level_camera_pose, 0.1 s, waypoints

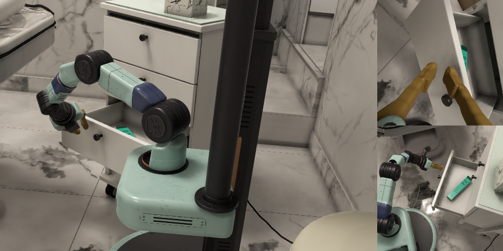R -287 590 1252, 19 64 75, 80 -54 25, 13. Camera 1026, 4 41 91, 100 -9 0
R428647563519564575580446525013

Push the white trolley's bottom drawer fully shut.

R432651567518565574581447526013
